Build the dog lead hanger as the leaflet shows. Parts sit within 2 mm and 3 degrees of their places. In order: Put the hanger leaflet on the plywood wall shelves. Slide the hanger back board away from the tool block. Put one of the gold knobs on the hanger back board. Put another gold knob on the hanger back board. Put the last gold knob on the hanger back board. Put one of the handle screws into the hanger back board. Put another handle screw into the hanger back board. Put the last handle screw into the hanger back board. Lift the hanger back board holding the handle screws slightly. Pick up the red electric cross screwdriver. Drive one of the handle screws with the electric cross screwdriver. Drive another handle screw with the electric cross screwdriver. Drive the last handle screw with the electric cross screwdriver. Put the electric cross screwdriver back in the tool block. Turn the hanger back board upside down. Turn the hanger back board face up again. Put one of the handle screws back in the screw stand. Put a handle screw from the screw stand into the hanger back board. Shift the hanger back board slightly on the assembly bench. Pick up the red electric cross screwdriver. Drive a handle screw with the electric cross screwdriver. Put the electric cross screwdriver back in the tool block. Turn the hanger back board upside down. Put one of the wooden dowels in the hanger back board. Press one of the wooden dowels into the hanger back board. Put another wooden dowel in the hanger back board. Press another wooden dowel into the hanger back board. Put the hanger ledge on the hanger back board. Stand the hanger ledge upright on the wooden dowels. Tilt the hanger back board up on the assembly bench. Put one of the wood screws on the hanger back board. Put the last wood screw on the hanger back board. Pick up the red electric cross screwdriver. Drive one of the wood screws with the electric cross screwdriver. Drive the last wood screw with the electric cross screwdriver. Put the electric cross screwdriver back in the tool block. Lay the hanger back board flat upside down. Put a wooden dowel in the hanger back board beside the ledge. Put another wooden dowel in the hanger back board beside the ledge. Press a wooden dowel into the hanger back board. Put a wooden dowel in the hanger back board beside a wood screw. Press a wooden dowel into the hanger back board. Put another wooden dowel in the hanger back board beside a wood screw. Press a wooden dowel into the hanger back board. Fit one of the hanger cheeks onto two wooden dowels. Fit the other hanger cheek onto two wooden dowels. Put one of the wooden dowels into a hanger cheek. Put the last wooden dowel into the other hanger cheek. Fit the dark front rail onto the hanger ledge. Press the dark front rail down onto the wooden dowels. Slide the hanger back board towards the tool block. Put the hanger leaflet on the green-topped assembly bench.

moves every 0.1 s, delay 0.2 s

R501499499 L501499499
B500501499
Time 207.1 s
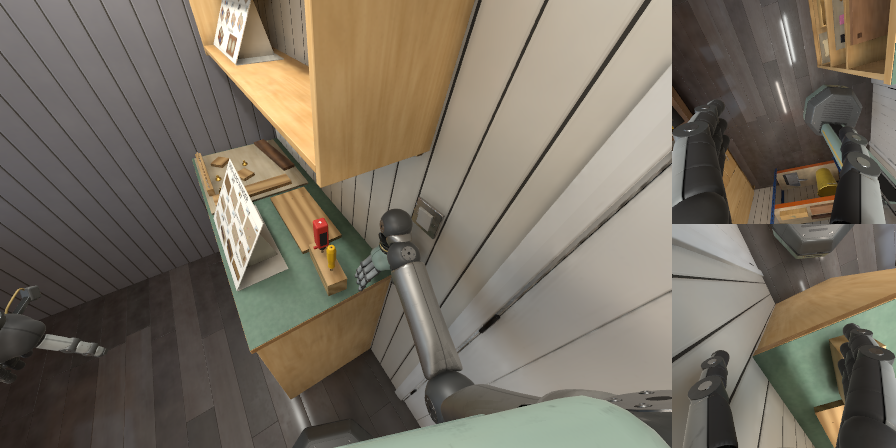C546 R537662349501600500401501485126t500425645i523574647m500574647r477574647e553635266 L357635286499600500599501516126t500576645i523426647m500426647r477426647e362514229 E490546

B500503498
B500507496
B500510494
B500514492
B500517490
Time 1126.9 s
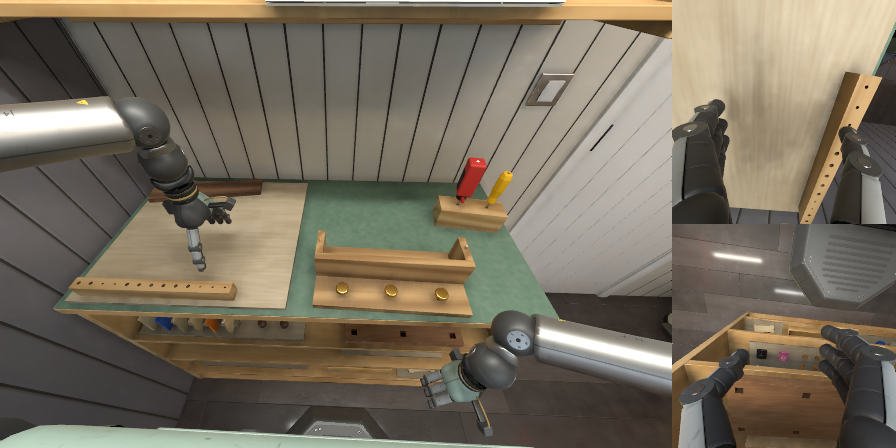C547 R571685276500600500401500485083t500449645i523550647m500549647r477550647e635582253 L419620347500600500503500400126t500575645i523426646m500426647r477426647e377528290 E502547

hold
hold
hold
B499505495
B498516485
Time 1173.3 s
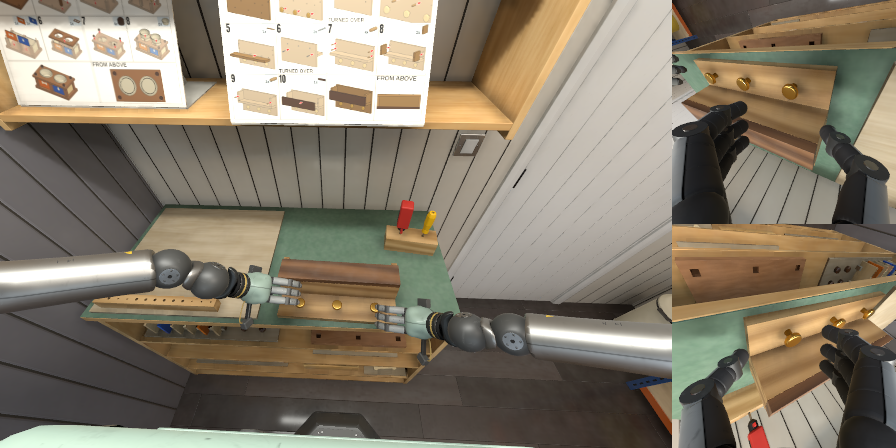C547 R542676320454576547411457483084t500449645i523551647m500550647r477550647e633577263 L459664330550581532414542528084t500552645i523451647m500451647r477451647e365567278 E502547

L500521496
L501510498
hold
hold
hold
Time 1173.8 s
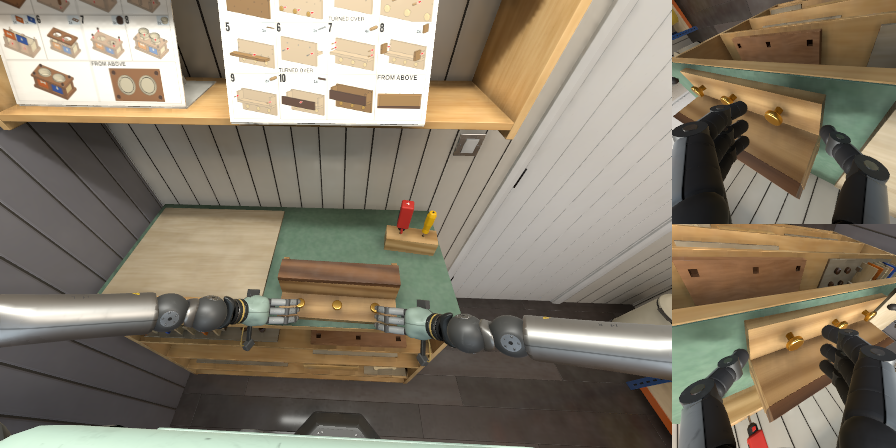C547 R542677320453575547412457482084t500449645i523551647m500550647r477550647e633578263 L458678327553575539416544531084t500552645i523451647m500451647r477451647e366574275 E502547

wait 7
R501500499
hold
hold
hold
R500507500 L499507499501500500500
R500515501501501500500e494508507 L499515499
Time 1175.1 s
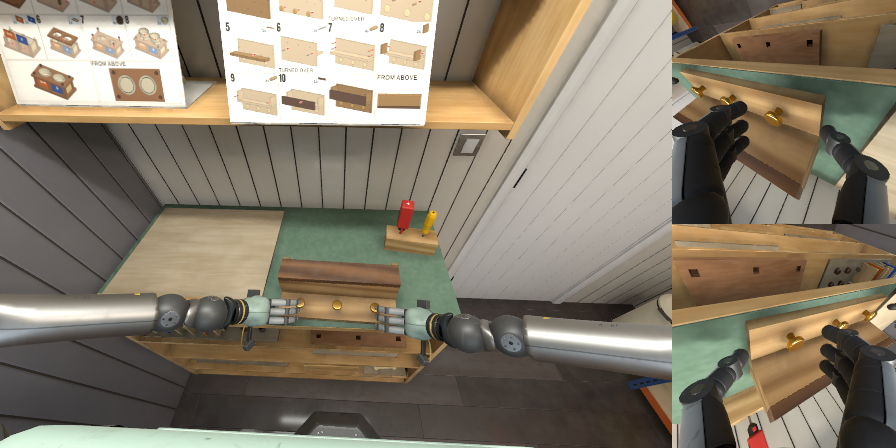C547 R542677320453575546412457482084t500449645i523551647m500550647r477550647e633578263 L458678327553575539416544531084t500552645i523451647m500451647r477451647e366574275 E502547

R499516501 L500516498
R499512501 L501511499
R497507500 L503506498
R495503499 L505502498501500500500
R491500499 L509500498
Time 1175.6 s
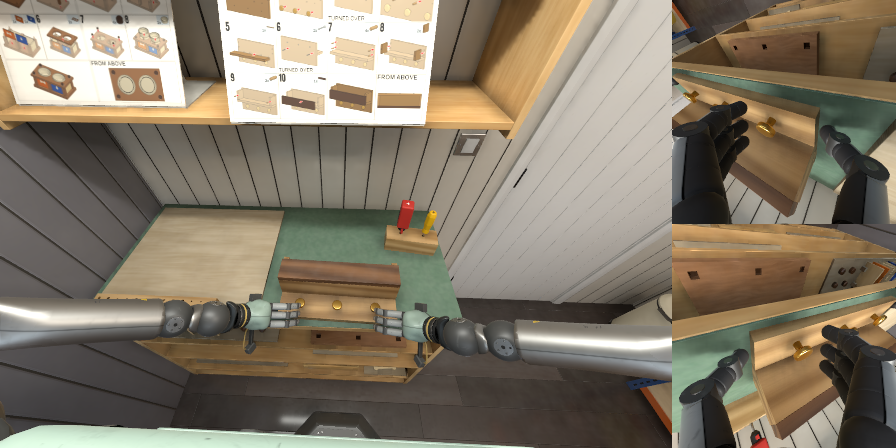C547 R542683321454575547412457482084t500449645i523551647m500550647r477550647e631581265 L458684326553575539416543532084t500552645i523451647m500451647r477451647e368577276 E502547

R488499500 L512500498
R487499500 L514499498
R486499500 L515499498
R488499500 L512499499t500492501
Rt500510501 Lt500488502
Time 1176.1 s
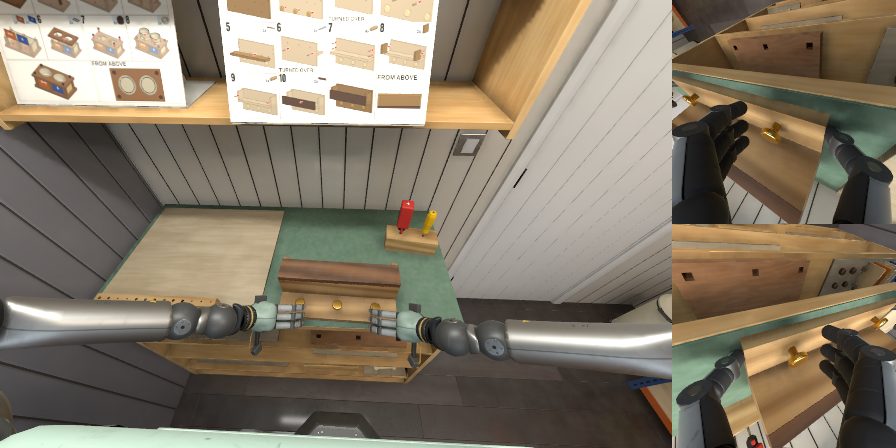C547 R538684321455575548411458483089t500444644i523551647m500550647r477550647e629583268 L461684326552575540415542532090t500558644i523451647m500451647r477451647e370580279 E502547

Rt500513502 L508500499t500485502
Rt500516502 Lt500483502
Rt500518502 Lt500481502
Rt500519502 Lt500479502
R493500502t500521502 L508499500t500477502
R490500510t500522502 L505499508t500475502
R487500519t500524502 L502499516t500474502e505498509
